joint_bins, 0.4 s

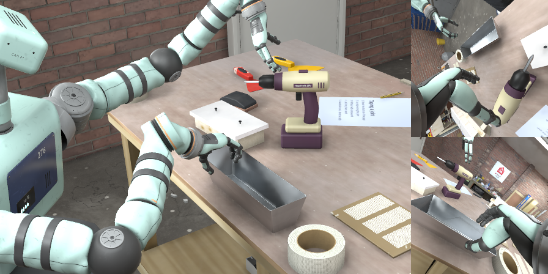R joints 87 16 -57 99 63 -79 85, 455 202 154, 10 36 -93, 74 59 31, 46, tips 13 10 105, 18 69 106, 3 69 105. L joints 66 76 2 62 132 -142 -50, 520 558 280, 52 39 -76, -8 91 41, 81, tips 13 11 103, 18 -88 105, 3 -90 105. Torso joints 230. Camera 777 -922 823, -27 85 -46, 96 26 -7

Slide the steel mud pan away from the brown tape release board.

148 99 112 89 128 122 106 147 128 128 128 128 128 128 128 128 128 128 128 128 129 128 128 129 255 128 128 128 128 128 128 128 128 128 128
